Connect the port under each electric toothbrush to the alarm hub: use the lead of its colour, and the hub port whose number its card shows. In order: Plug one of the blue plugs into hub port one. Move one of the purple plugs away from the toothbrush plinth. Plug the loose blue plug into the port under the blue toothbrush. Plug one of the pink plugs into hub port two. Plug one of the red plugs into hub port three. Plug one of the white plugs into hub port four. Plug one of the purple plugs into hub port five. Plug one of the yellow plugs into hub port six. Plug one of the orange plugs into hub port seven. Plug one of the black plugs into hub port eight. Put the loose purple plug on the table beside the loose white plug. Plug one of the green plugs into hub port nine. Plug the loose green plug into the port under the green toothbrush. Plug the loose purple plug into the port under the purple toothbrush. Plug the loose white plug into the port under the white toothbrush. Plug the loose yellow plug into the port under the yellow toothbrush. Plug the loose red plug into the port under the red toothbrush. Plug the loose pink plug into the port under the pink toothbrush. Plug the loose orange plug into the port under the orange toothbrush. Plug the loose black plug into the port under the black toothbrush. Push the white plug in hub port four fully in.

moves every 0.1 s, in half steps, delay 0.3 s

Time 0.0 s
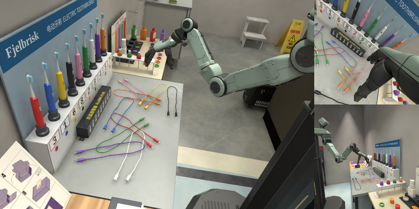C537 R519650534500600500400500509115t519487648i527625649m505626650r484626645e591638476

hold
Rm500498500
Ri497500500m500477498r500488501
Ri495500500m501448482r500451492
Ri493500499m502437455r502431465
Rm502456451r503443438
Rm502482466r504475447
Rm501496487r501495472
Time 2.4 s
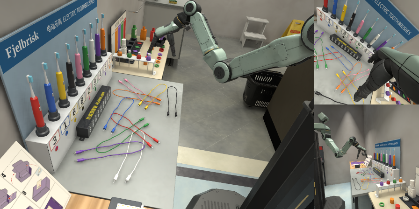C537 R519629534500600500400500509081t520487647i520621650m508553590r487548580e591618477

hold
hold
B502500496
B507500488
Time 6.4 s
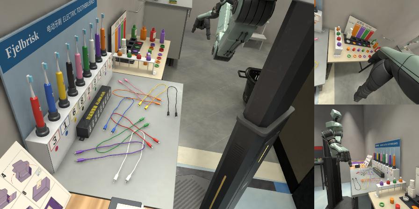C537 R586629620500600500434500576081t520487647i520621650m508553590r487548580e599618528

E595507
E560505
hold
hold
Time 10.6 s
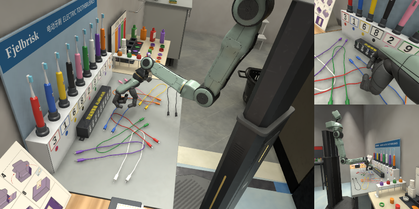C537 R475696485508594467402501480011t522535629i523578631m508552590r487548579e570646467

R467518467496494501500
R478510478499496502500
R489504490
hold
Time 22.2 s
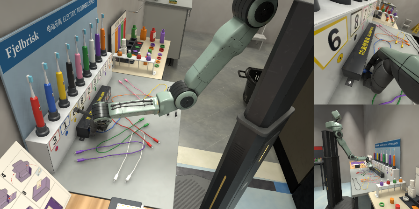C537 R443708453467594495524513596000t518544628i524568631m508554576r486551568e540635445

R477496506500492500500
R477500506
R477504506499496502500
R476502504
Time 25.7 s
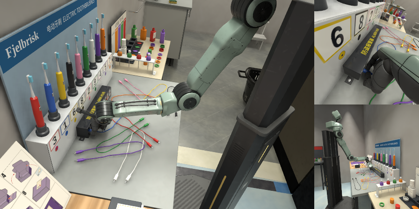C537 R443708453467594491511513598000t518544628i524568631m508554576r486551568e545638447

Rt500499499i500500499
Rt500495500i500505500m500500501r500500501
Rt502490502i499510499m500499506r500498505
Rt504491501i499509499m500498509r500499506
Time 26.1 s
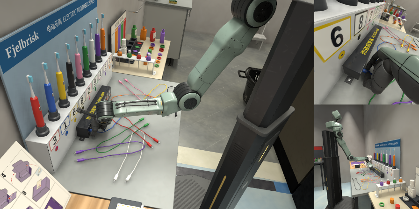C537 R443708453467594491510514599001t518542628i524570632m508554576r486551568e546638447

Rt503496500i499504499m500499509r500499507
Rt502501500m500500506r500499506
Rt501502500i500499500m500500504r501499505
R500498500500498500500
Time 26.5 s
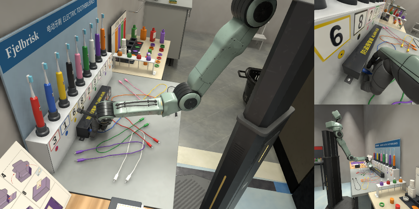C537 R443708453467594491510513599014t521533629i523579630m508552584r486550573e546638447

R500498500500494500500
R502500501500490500500
R504500501500488500500r500499501
R502500501500490500500
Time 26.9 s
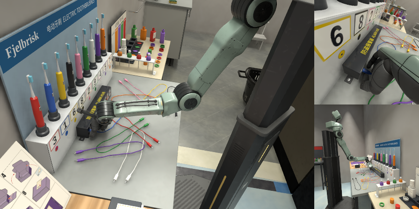C537 R443708453468594490509513599012t522535629i523579630m508552589r487549579e546638447

hold
R500500500
hold
hold
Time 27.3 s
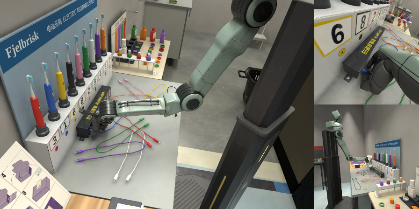C537 R444708453469594488502513599011t522535629i523579630m508552589r487548580e549640448

R504492499
R508484500
R520470499
R532458496500498500500
R536452485500490502500
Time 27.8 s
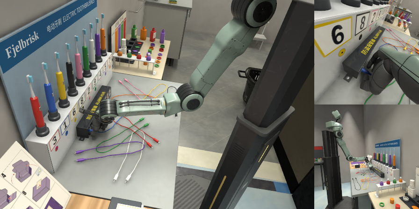C537 R444706453469594488502513599011t522535629i523579630m508552589r487548580e549640448

R530452470503482503500
R507466453506468507500m500500501
R482486441509454510500
R464510435509448510500
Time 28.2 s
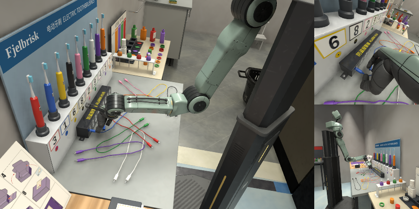C537 R451697451468594487496513599011t522535629i523579630m508552589r487548580e556643449

R454528437507448513500
R459536448503456512500
R467538458502464510500
R476530471500474508500
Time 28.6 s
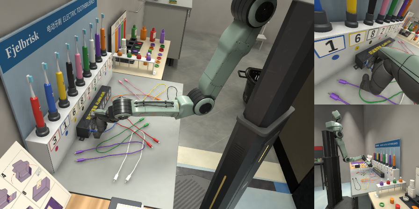C537 R446696437467593481462505593011t522535629i523579630m508552590r487548580e562644448

R488518482499484506500
R494508493
R500504498
hold
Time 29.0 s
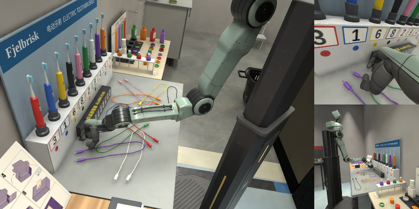C537 R440703429467591475441501581011t522535629i523579630m508552590r487548580e561644448

R500500500
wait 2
R493506496
R487514491
R480522484
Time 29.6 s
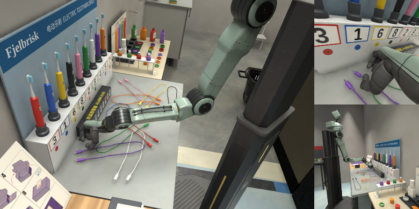C537 R439704428466591475440500580011t522535629i523579630m508552590r487548580e561644448

R474530479499498502500
R479530482
R489530490
R495522497
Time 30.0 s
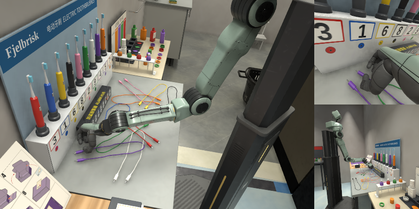C537 R436707426466591474440500580011t522535629i523579630m508552590r487548580e558643446

R500514500
hold
hold
Rt500501500i500498500
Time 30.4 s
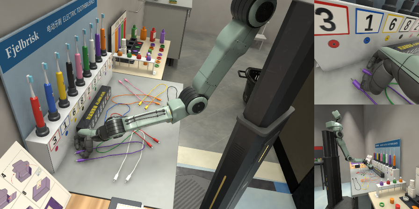C537 R433713424466590473439500579011t522535628i523579630m508552590r487548580e553641444

Rt500504500i501495500
hold
Ri501495500
Ri500495500
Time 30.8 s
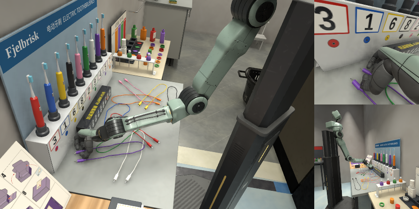C537 R433713424466590473439500579010t523535628i523577630m508552590r487548580e553641445

Rt499501500i500495500
Rt499502500i500495500
Rt499503500i500495500
Rt500501500i500499499
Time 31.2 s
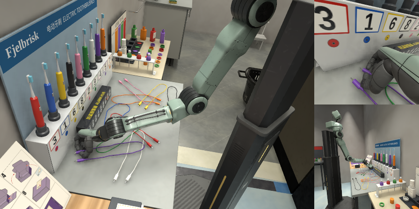C537 R433713424466590473439500579003t523539628i524571631m508552590r487548580e553641445

Rt500504498i501496497m500500497r500501497
Rt501508496i502492495m500499496r500500496
Rt501508496
Rt501508497m500500496r500500496
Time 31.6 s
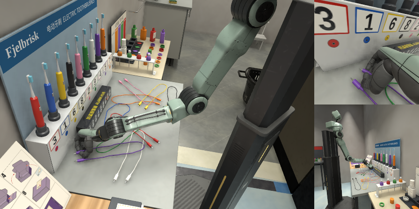C537 R433713424466590474439500579001t523540628i524568631m508552590r487548580e553641445

Rt500504499i500495498m500500496
Rt500503500i500496499m500500496r500500497
Rm500500496r500501497
Rm500500496r500501497
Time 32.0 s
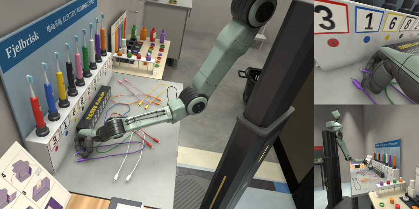C537 R433714424466590474439500579000t522541627i525567630m508552584r487548574e553641445

Rt501504499m500500496r500501497
R506498499t501505498i501495497m500501497r500501497
R512492497t501506498i501494497
R521482495t501504499i501496498m500502499r499501498
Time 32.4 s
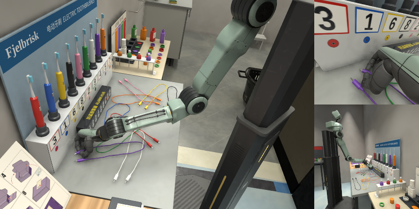C537 R433713424466590474439500579000t522541628i525567631m508552579r487549571e553641445

R531472491502500500500m500502499r499502499
R541466476503500497500
R547462456503500495500t502506498i501495497
R549466437504502493500t502507497i501494496
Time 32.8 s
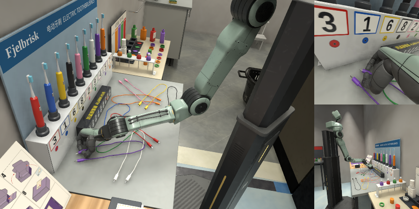C537 R437711423466590474439500579000t522541628i525567631m508553576r486551568e556642445

R550478426508502490500t502508497i501493496
R544494428508500490500t501508496i501492495
R538512435506500490500t502509496i502491495
R528524452502500493500
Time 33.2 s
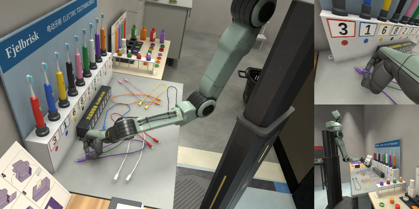C537 R448703412469592477440500580000t522541628i525567630m508554576r486552567e562644444

R518528471501500496500t502508497i502492496
R509530487t502507497i501493496
R503528495t501503499i500496498
R500520500
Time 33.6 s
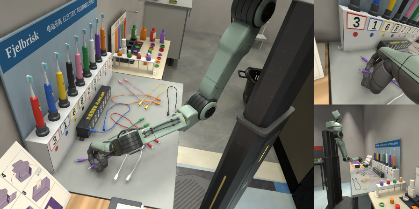C537 R455706400474595481440499580000t522542628i525567630m508554576r486552567e561643439

R500512500
hold
hold
hold
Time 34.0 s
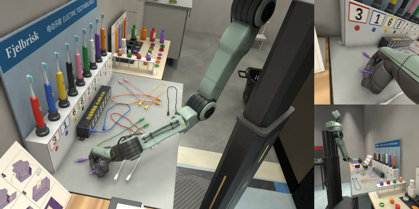C537 R456712399475595481440500580000t522541628i525567631m508554576r486552567e561642437

Rt501502499i500498499
Rt500501500i500499500
Rt500499500i500501500
hold
Rt500499499i500501499
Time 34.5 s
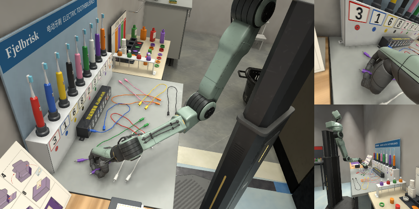C537 R456712399475595481440500580001t522541628i525567631m508554576r486552567e560642437

Rt500498500i500503500m500500501r500499501
Rt500495500i499507500m500499506r500498505
Rt500493501i499509500m500498509r501497508
Rt500496501m500498509r501497508
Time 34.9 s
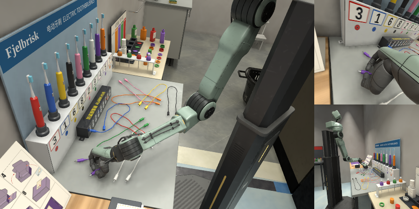C537 R456712399475595481440500580002t522540628i525568631m508554576r486552567e560642437

Rt500499500m500500507r500499506
Rt500501500r500500504
Rm500500503
hold
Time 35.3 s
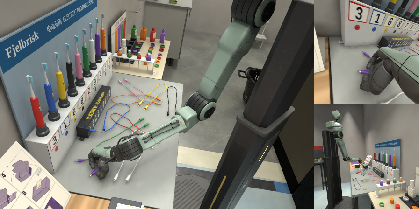C537 R456712399475595481440500580012t522534629i524577630m508552585r487549575e560642437

Rr500500501
hold
R500496500
R500488500
R499476506
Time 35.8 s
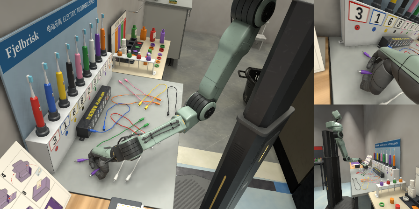C537 R456712399475595481440500580012t522535629i524578630m508552590r487549580e560642437

R500460518
R503450536t500496500i499504500
R504444559499502502500t500493501i499507500
R503448582495504505500t500493500
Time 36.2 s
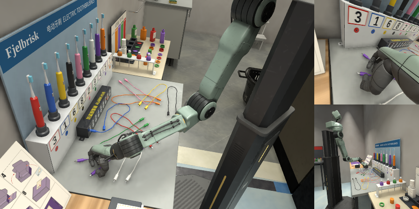C537 R456708400475595481440500580012t522534629i524578630m508552590r487549580e561642438

R504462600495504505500
R504476612498506507500
R506488618498506507500
R506500618496506507500
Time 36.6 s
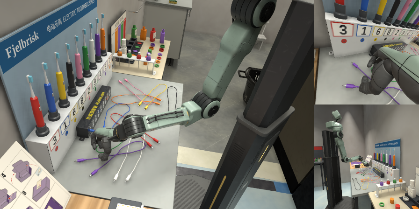C537 R457697415473594479441501581022t522528629i523585631m508552590r487549580e567645445

R505504616496506507500
R506510610498506507500
R505520599499506506500
R504530585499506506500
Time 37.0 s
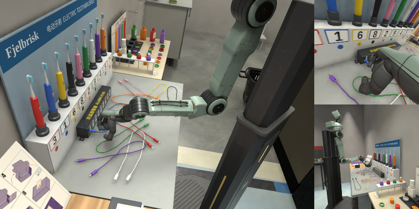C537 R458695441467592477445501583023t522527629i522585631m508552590r487549580e578647454

R502534569499504504500
R502532551499502504500
R502522533
R502512518
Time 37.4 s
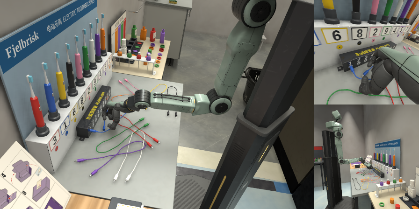C537 R458699461463590476448501585023t522527629i522585631m508552590r487549580e585648456

hold
R500502500500502500500
hold
hold
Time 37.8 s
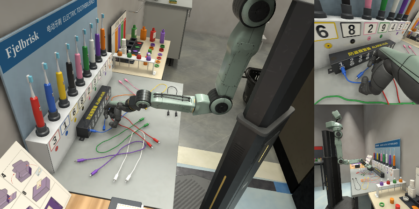C537 R459703468461589476448500585023t522527629i522585631m508552590r487549580e586648457

hold
R493508496
R486516491
R479526489
R477532489
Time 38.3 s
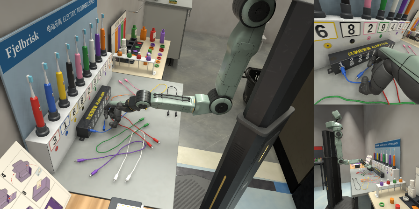C537 R459703468461589476449500586023t522527629i522585631m508552590r487549580e585648457

R482532492
R491528496
R498520499
R500512498
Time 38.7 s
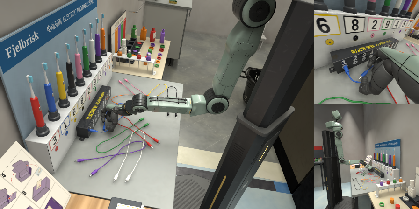C537 R455709466461589476449500586023t522527629i522585631m508552590r487549580e581647456

hold
R500504500
hold
R500504500502500500500t499503500i500496500
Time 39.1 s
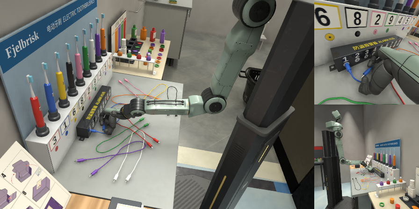C537 R453713465461589476449500586022t523527628i522585631m508552590r487549580e579647456

Rt500505500i501495500
Ri501495500
Ri500495500
Ri500495500
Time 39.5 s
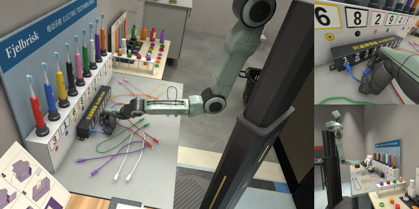C537 R453713465461589476449500586022t523527628i522584630m508552590r487549580e578647456

Rt499503500i500495500
Rt499504500i501495500
Rt499504500i501495500
Rt499501500i500498499
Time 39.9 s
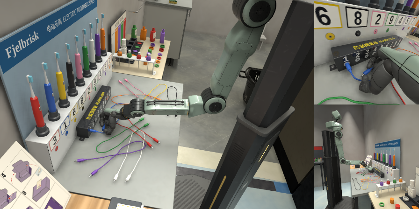C537 R453713465461589476448500586015t523531628i523577631m508552590r487549580e578647456

Rt499505499i500495498m500500497r500500497
Rt499508497i501492496m500499496r500500496
Rt500508497m500500496
Rt500507498i501495498m500500496r500500497
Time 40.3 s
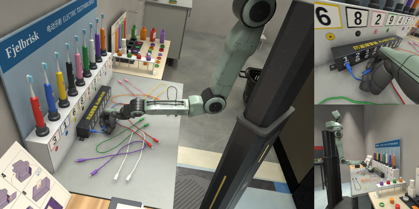C537 R453713465461589476448500586011t523533629i524574631m508552590r487549580e578647456

Ri501496499m500500496r500500497
Rm500500496r500500497
Rt499506498i500495499m500500496r500500497
Rt499506498i500495499m500500496r500501497
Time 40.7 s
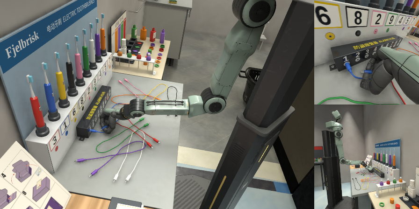C537 R453713465461589477449500586002t524538627i525568628m508552584r487549575e578647456

Rt499507498i501495499m500500497r500501497
Ri501494498m500501497r500501497
Rt499507498
Rt499508497m500502499r500501498
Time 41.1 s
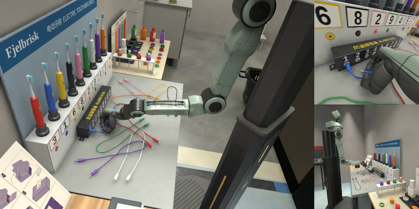C537 R453713465461589477449500586001t524539628i525566629m508552579r487549571e578647456

Ri501494497m500501499r499502499
R500500500 B500500500
hold
hold
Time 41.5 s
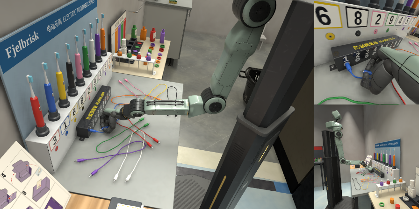C537 R453713465461589477449500586000t524540628i525566630m508553576r487550568e578647456

hold
R500500500
hold
hold
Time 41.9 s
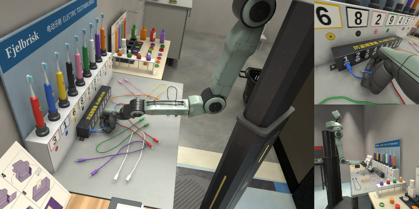C537 R453713465461589477449500586000t523540628i525566630m508554576r486552568e578647456

hold
Rt500508497i501493497
Rt500507498i501495498m500500501r500499501
Rt499502499i500501499m500499506r501498505
Rt499498500i499507500m500501509r501497508
Rt499496500i499509500m500499511r500499507
Ri499508500r500499507
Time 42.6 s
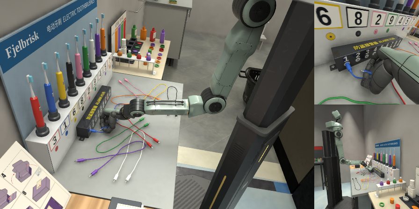C537 R453713465461589477449500586000t523541629i525566630m508554576r486552568e578647456

Rt499497500i500503500m500499504
Rt499498500m500500502
Rt499498501
R505502503503496495500
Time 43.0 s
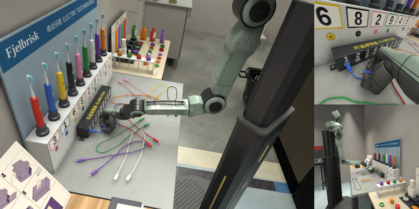C537 R453713465461589477449500586007t523538628i524575630m508552588r486549577e578647456

R510502508506490490500t499498501
R510504508506492490500t499503500i500497500
R507504504503496495500t499505500i500496501
Ri500496501
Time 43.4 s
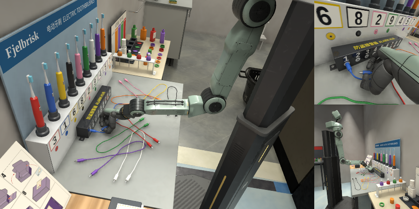C537 R453713465463590477448500585009t523536629i524576630m508552590r487548580e578647456

Ri500495500
Ri501494500
Rt498503500i501494500
Rt498504500i500499500
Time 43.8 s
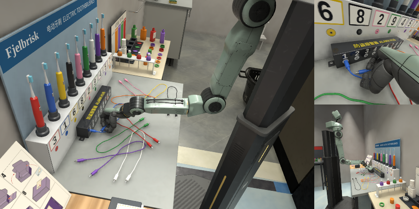C537 R455713466468592478444500583004t524539629i524572631m508552590r487548580e578647456

Rt498502499i500497499
Rt499506497i501493497m500500497r500500497
Rt499509495i502489494m500499496r500500496
Rt500511495i502490494m500500496
